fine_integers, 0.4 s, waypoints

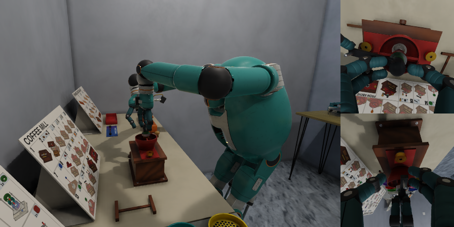R 516 2 176, 1 61 -79, -100 0 0, 38, tips 0 -28 145, 12 27 146, -12 27 147. L 507 101 189, 1 -5 -100, -9 99 -5, 30, tips 0 24 130, 12 -23 130, -12 -23 131. Base. Camera 632 866 442, -28 -93 -24, -96 28 2
51577,178,17594,-18376,18390,6264,3791,0,-2807,14544,1152,2657,14640,-1152,2732,14650,50686,10102,18866,-1459,31280,-735,3049,0,2447,12994,1152,-2323,13044,-1151,-2301,13103,0,0,0

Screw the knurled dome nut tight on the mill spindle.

51578,175,17586,-18375,18391,6265,3794,0,-2756,14534,1151,2645,14631,-1151,2715,14643,50682,10002,18866,-1448,31282,-733,1843,0,1847,12894,1151,-1731,13043,-1152,-1701,13003,-5,6,0
